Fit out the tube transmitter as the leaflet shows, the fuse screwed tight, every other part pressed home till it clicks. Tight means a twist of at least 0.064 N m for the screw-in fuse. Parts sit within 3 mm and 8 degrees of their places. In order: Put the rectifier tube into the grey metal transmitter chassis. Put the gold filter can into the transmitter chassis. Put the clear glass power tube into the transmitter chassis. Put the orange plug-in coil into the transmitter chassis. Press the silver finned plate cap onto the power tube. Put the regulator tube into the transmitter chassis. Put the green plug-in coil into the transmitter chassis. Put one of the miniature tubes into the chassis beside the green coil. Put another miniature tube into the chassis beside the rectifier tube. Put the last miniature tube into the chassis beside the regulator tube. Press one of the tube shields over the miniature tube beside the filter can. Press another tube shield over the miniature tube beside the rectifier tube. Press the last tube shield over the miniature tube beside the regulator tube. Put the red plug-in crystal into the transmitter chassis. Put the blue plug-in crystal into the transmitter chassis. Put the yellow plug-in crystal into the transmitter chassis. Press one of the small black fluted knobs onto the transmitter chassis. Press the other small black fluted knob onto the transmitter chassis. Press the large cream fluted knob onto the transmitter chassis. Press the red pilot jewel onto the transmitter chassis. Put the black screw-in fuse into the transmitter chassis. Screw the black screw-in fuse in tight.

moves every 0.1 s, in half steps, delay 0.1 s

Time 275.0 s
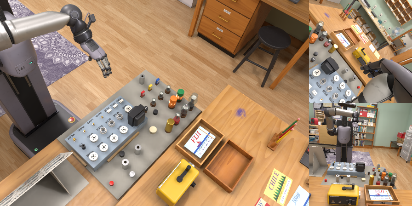C555 R458678412500600500579500439081t513490603i518589604m503590605r489590602e377634382

hold
R500500502
Ri501500500r500491501
Rm501500500r500464495
Ri502500500m502500500r502446473
Rr502457456
Rr502480461
Rr501497479
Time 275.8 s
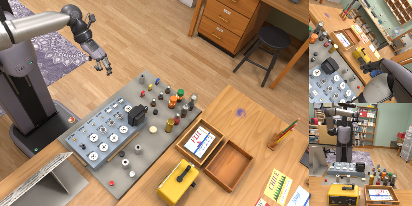C555 R458678412500600500579500439081t513490603i520589604m505590605r491536578e377634382

hold
Rr500500497
R500498500
R506494498500498496500
R516486495497496488500
R528478493497492478500
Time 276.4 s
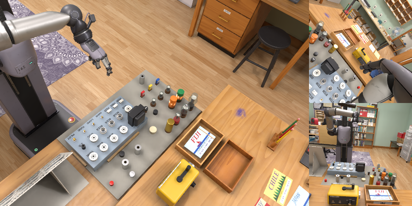C555 R458678412500600500579500439081t513489603i520589604m505590605r492533556e377634382

R540466492497486470500
R550454490494480460500
R556440490492474452500
R558426493490468444500e483504473
R558412497487462439500e481506469
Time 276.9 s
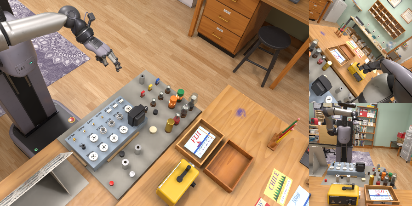C555 R468671410523597498583479448081t513489603i520589604m505590605r492533556e375634380

R550400506481456435500e479508467
R539392514477448433500e475506467
R523388525469440433500e470508465
R504392536463434436500e468508463
R482404547455428440500e466512461
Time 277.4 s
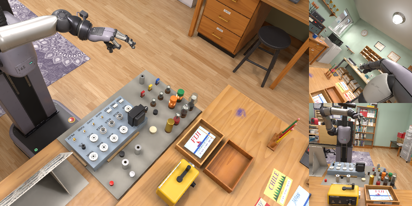C555 R479649411564577501575437482081t513489603i520589604m505590605r492533556e370635373

R460422550450426446500e462512460
R442436539450428454500e456514458
R426448511459432468500e444512458
R415468478463440486500e434514457
R408494446466450508500e426514459
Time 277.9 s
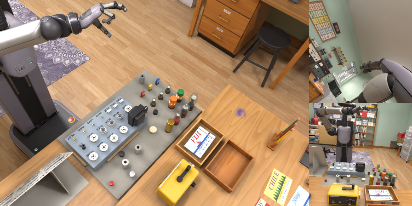C555 R472631420584551519542417538081t513489603i520589604m505590605r492533556e361637365

R406526414463466528500e422516461
R405554388460484546500e422520465
R406576360459502558500e425522469
R405586336459522568500e427524473
R402588318463538572500e431526477
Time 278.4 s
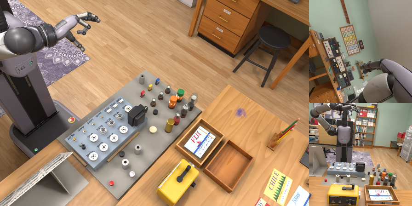C555 R450639399564574519545443569081t513489603i520589604m505590605r492533556e342642356

R395584308467554574500e435528481
R387576307473566571500e439528485
R380566313477574567500e443528487
R376554325481580559500e450528490
R377544343484580553500e456528492
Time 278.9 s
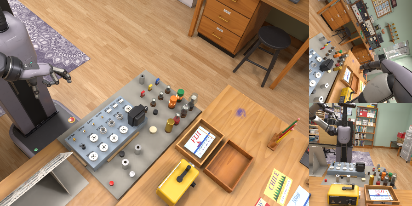C555 R428656362525596486584486552081t513489603i520589604m505590605r492533555e332647353

R382536365488578545500e462524494
R391528389492572538500e468522493
R404520412493564530500e472520495
R419514434495554524500e478516497
R438510453497542518500e484512499
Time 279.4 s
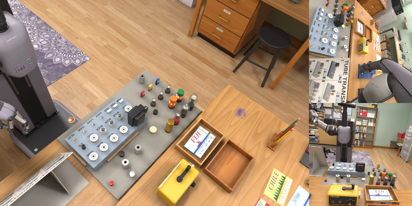C555 R402664333483596477598518502081t513489603i520589604m505590605r492533555e323653351

R459506470497528512500e490508498
R479502485
hold
hold
hold
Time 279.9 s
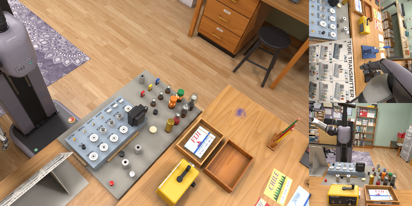C555 R393665326471593479595526482081t513489603i520589604m505590605r492533555e321654351

hold
hold
R502498504
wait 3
R500498504 B500501500
B503507502
B506516506
B510527510
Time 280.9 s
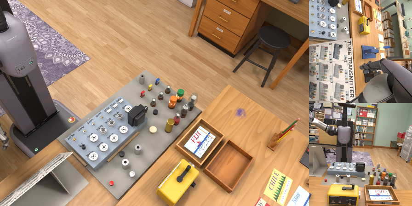C555 R394665327471593479595526482081t513489603i520589604m505590605r492533555e325654352

B513537513
B516545515
B518551518
B520557520
B522561521
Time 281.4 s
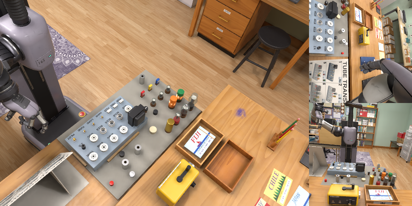C555 R419665342472593478596526487081t513489603i520589604m505590605r492533555e346654362

B522563522
B522562522
B521561522
R498498500 B520558520
B519553518
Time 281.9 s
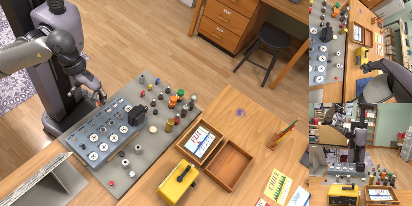C555 R458665368473593475596526495081t513489603i520589604m505590605r492533555e383654382

B517545516
B513537514
B510529511
B507519507
B503509503
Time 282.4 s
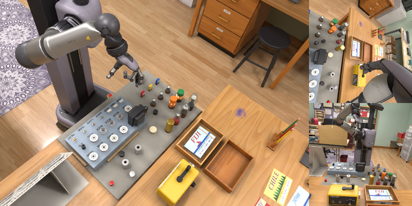C555 R483665388475593474596526500081t513489603i520589604m505590605r492533555e408654398

hold
hold
hold
hold
hold
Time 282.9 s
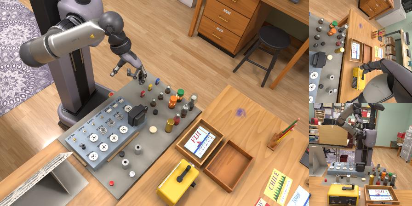C555 R485665389475593474597526501081t513489603i520589604m505590605r492533555e410654399

hold
hold
R521500513500502500500t500506501i500491501m500493500
R547500526502506498500t500512501i500485501m500488500
R582502542504512496500t500512501i500487500m500488500
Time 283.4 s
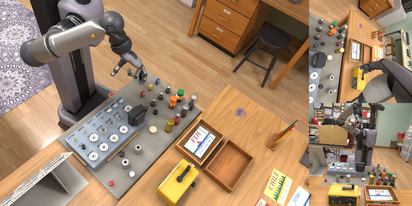C555 R486665390475593474597526501081t513491604i520587605m505588605r492533555e410654399

R608506553506516494500t500512500i500490500m500488500
R627510562506520492500t500505500i500495500m500495500
R635516566508524492500t500506500i500497500m500495500e604466537
R637522568508526490500t500507500i500497500e608476541
R635530568507528488500t501524497i499489499m500489498r500501498e608486543
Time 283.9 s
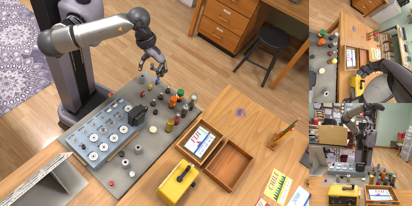C555 R508667400476595480597523490054t513506605i520571605m505573605r492533555e426646405

R633538568507528486500t500506500i500496500m500496500r500501500e604494547
R629548566507530486500t500495500i500503500m500501500e602502552
R625558565507530484500r500500501e600512552
R621570561505532484500e596522552
R615582557505532484500
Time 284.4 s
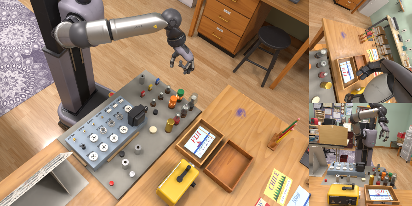C555 R538677415482598492594515469046t513511604i520569605m505570605r491534555e453645417

R604596553505532484500
R592608548503530484500
R580620542503530484500
R566630535501528486500e559556531
R553638528501526486500
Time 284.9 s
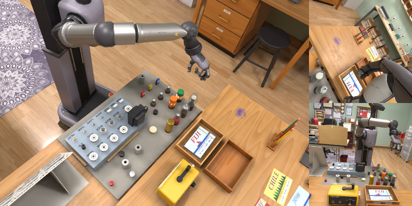C555 R557696425490599497587508451048t513509604i520570605m505570605r491534555e466652426

R539644520501524486500
R525640515501522488500
R513620511502516490500
R506592508500512492500e518540505
R500554504500506496500
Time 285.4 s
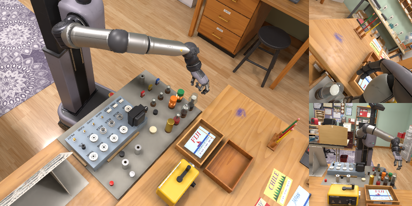C555 R566727429499600500577501436048t513509604i520570605m505570605r491534555e476665431

hold
R498506502
hold
hold
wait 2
R498498500
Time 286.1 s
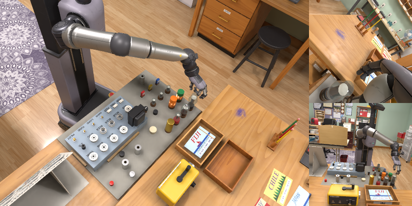C555 R566732429500600500576500435048t513509604i520570605m505570605r491534555e477667430

hold
R498496500
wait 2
R498498502
hold
R498500502t500502500i500499500
R498514502t500501500m500498500
R498530502t500503500i500496500m500496500
R498548502t500507500i500497500m500497500
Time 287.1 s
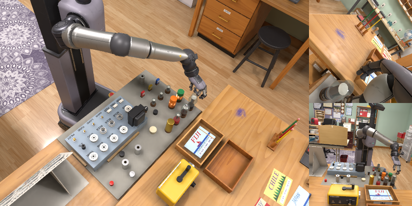C555 R566733429500600500576500435047t513510604i520569605m505569605r491534555e477667430

R498554502t500503500i500497500m500497500
R498544502t500504500i500495500m500495500
R498526502t500504500
R498512502i500495500m500495500
Rt500499500i500498500m500495500
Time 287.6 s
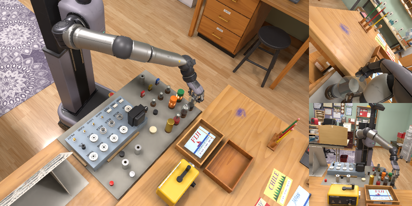C555 R566742429500600500576500435035t513516605i520563605m505563605r491534555e478671431

Ri500501500m500498500
R500504502t500510498i500496499m500497499r500500499
R500502502t501521495i499491498m500494498r500500497
R500498502
R498492502t502520495i499490498m500492497
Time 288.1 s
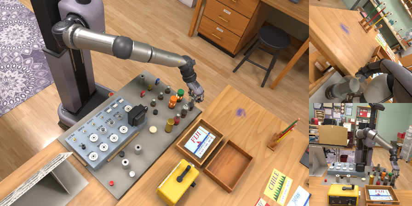C555 R566743429500600500576500435032t512517604i520562605m505561605r492534554e479671431

R500484502t503521495i499489498m500491497r500500498
R500470500t503522495i499488498m500489497r500500498
R498456502t503523494r500500498
R498454502i499487497r500500498
R498460502t502524493i499486497m499488496r500500498
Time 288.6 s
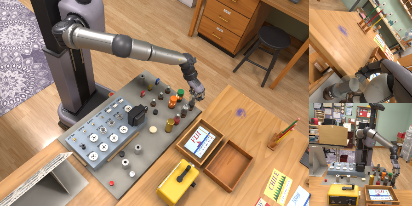C555 R566738429500600500576500435032t513518604i520562605m505561605r492534551e478669431

R498472500t502525493r500501498
Ri498486497r500501498
hold
hold
Rr500501499
hold
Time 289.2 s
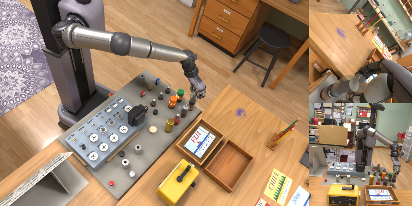C555 R566734429500600500576500435031t513518604i520562606m504561605r492535547e477666431

R498484502
R496462500e492488492
R486430495
R467400485
R443384473
R416388458498500500500e415422444
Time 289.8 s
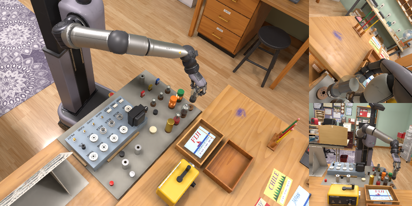C555 R564725428500600500576500434031t513518604i520562606m504561605r491536547e474662429

R396406447e397430433
R379426437e383442427
R371444434e375456429
R365460432e367472430
R363472430498500502500e363490434
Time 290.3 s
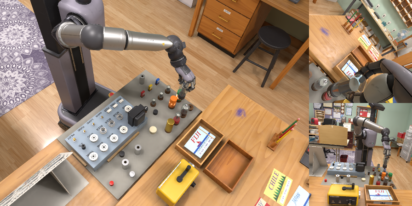C555 R541705415501600499576499435031t513518604i520562606m504561605r491536547e447646412

R361482430e359506438
R361490428e357526442
R361496428
R361502428e354572450
R363506430e358614450
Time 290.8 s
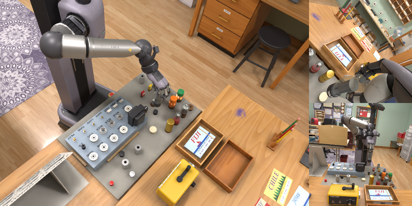C555 R511701400500600498576498434031t513518604i520562606m504561605r491536547e416652400

R369518434498500502500e372652456
R377536437e389674471
R398558446
R426582461
R457594478
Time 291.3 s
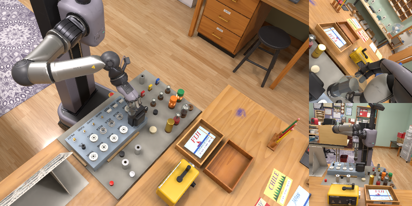C555 R488706387501600498576498435031t513518604i520562606m504561605r491536547e396678394

R482596491
R494580498
R498554502
R500528502
R500512502
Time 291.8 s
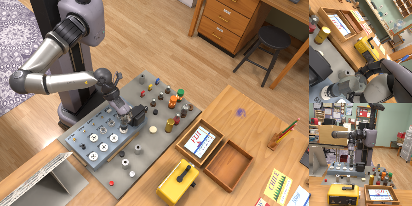C555 R482724384500600497576499435031t513518604i520562606m504561605r491536547e390690396

Rt503524493i498485496m501488496
hold
R500498502
hold
hold
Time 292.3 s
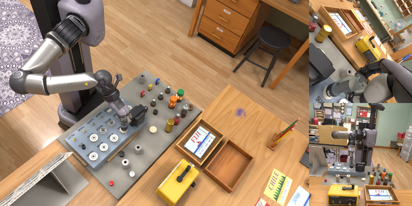C555 R482726384500600497576499435031t513518604i520562605m505560605r491536547e390691396

R502500502498500502500
R502502502496500504500
R502504500
R500506500
R500508502
R500510502
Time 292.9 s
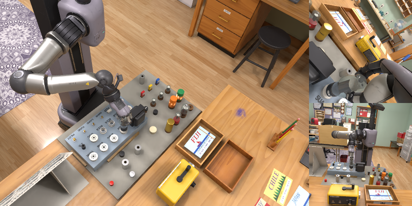C555 R482727384498600496576499435031t513518604i520562605m505560605r491536547e390690396

hold
R500504502
hold
hold
hold
hold
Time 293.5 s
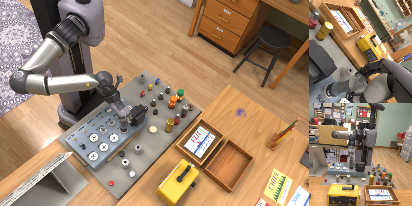C555 R482728384498600496576499435031t513518604i520562605m505560605r491536547e390690396

hold
R502498502
R504500502
hold
hold
R500498502
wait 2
R502504502
R502508502
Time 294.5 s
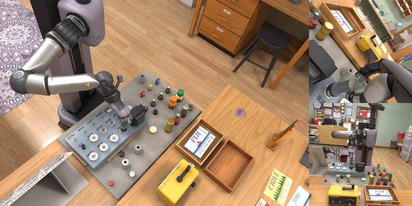C555 R483728384498600496576499435031t513518604i520562605m505560605r491536547e390690396

R500516502
R500518502
R500520502
R500524500
R500526500
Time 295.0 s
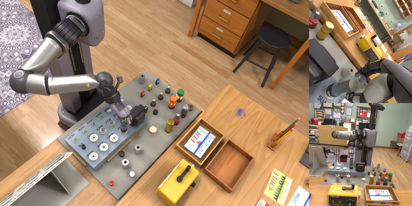C555 R483730384498600495576498435031t513517604i520562605m505560605r491536547e390690396

Rt502526492i498487497m500489496
hold
hold
R502510500
R502498500
R502492500
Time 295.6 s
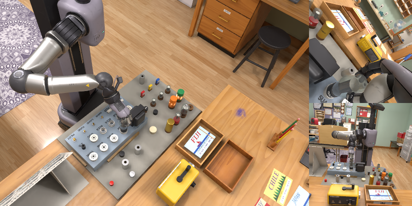C555 R482730384498600495576498435031t512517604i520562605m505560605r491536547e390690396

R502490500
hold
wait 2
R502496500t501514497i499494499m500495498
R502500500t499500500i500501500m500501500
Rt500499500i500502500m500502500
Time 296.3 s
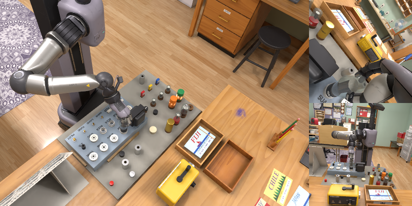C555 R483730384498600496576499435032t513516604i520561605m505560605r491536547e390690396

Rt500498500i500503500m500503500
R500500502t500497500i500504500m500504500
R500494502t500496500m500504500r500499502
R500474502t500497500m500504501r500498505
R502454504t500497500i500503500m500505501r500498506
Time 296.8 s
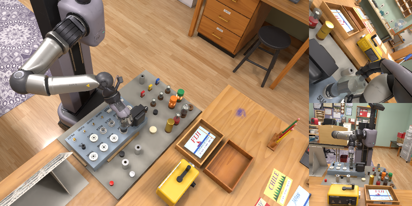C555 R483728384498600496576499434042t513511605i520566605m505565605r492535549e390690396

R510444504t500497500i500504500m500505500r500499505
R524448507t500498500r500500504
R557460513502500500500
R591474522
R621488527e622384493
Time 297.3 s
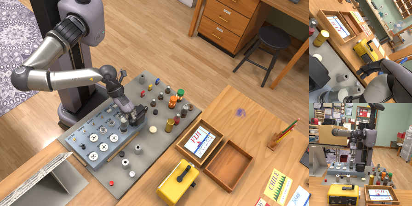C555 R488719385498600496576499435049t513509605i520570605m505570605r492534555e394683394

R640500532502500498500e642398504
R648512533e653424513
R648524535504500496500
R642540534504500496500
R632556532504500496500
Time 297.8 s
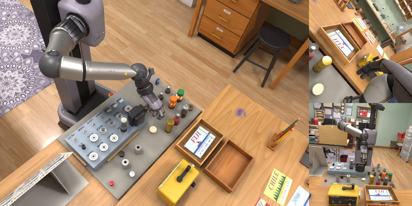C555 R517721391498600498575500434049t513509605i520570605m505570605r492534555e423663395

R609576525
R583588520
R551588514502500498500e563544513
R526576507
R510550504
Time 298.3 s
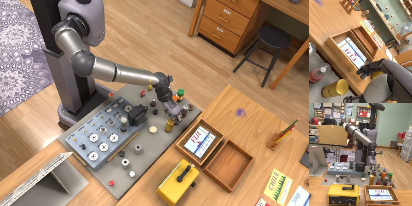C555 R537739396499600500575501434049t513509605i520570605m505570605r492534555e449667401

hold
R500508502
hold
hold
hold
R498514502t500504500i500498500m500498500
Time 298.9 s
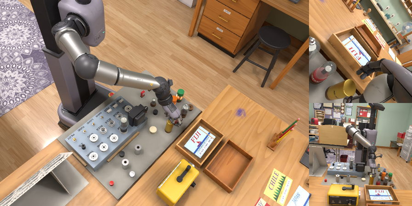C555 R537742396499600500575501434049t513509605i520570605m505570605r492534555e450669401

R498528502t501511499i499495500m500495500r500500498
R498540502t500503500i500498500m500499500r500499500
R498540502t500509499i500494500m500495500r500500499
R498530502t499501500i500497500m500497500r500500501
R498520502t500503500i500495500m500495500r500500501
